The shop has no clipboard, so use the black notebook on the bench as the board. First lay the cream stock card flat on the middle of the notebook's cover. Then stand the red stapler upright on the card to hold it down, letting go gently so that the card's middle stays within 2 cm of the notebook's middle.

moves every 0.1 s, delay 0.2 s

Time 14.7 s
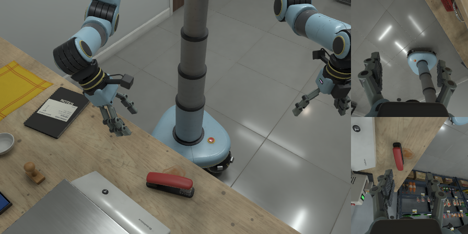C550 R472653378547588489525499597066e445627461 L601656391500600500401500487104e591617468

R540487469
R534490473
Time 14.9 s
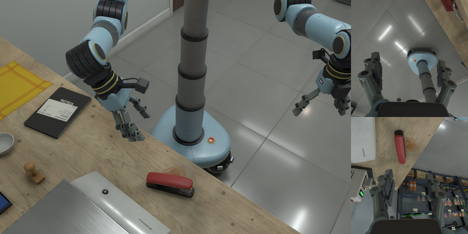C550 R481650371547588489525499597066e453621455 L601656391500600500401500487104e591617468

R527492478
R515495487
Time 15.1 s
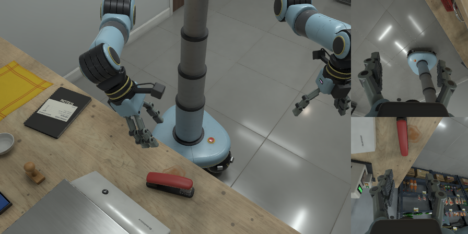C550 R488648366547588489525499597066e460614449 L601656391500600500401500487104e591617468

R504498495
hold
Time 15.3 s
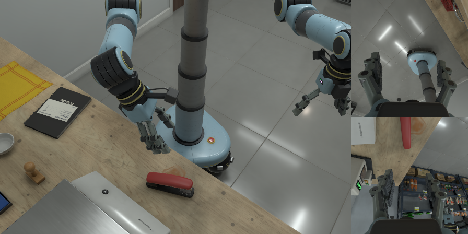C550 R496646361546588489525499597066e465606445 L602656391500600500401500487104e591617468

hold
hold
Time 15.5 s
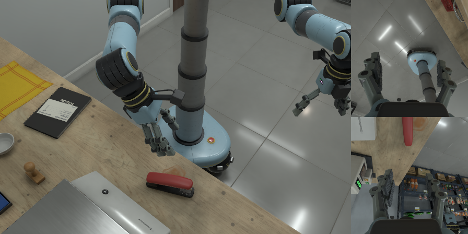C550 R499645358546588489525499597066e466604444 L602656391500600500401500487104e591617468

hold
R500501500 L500501501
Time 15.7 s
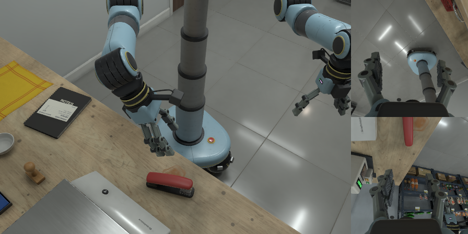C550 R498645358546588488525500597066e466605444 L601656391500600500401500487104e591617468

R500505500e500504500 L500505501e500506500
R500511501e500511500 L500511500e500512500
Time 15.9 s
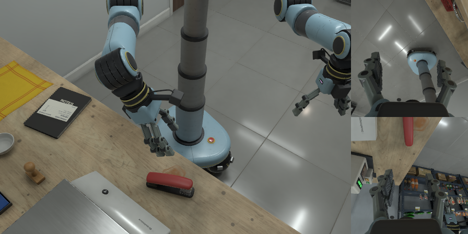C550 R498645358546588488525500597066e466605444 L601656391500600500401500487104e591617468

R500517501e500518500 L500517500e500517500
R500522500e500520500 L500521500e500520500
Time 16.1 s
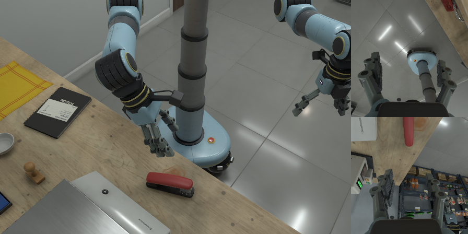C550 R498646358546588488525500597066e466605444 L601657391500600500401500487104e591618468

R500525500e500521500 L500525501e500522501
R500522501e500521500 L499523501e500522501
